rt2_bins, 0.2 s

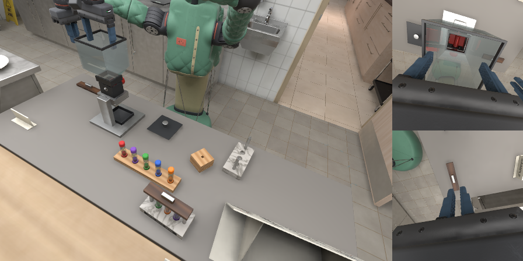R 618 -404 301, 0 0 -100, 97 -25 0, 12. L 741 -196 376, 1 -1 -100, -24 -97 1, 94. Base. Camera 1384 248 687, -71 -7 -70, -21 97 12

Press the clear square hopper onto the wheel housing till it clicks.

0 128 128 128 128 128 128 228 128 128 128 128 128 127 31 128 128 128
